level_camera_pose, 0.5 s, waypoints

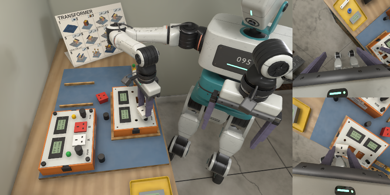R 17 628 543, 0 100 0, -49 0 87, 49. L 255 477 326, 0 100 0, -89 0 45, 128. Base. Camera 771, 3 72 70, 100 -4 0
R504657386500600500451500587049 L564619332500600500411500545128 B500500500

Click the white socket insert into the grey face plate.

R503660399500600500483500599037
